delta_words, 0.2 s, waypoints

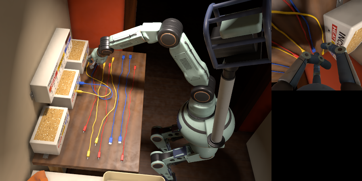R -166 1064 1166, -32 85 42, -51 -53 68, 31, tips 0 28 103, 18 11 147, -18 11 146. Base. Camera 1129, 5 74 67, 100 -7 0

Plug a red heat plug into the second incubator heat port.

R right 12 away 44 cw 9 open 1t500500499i500501500m501500500 B499500500
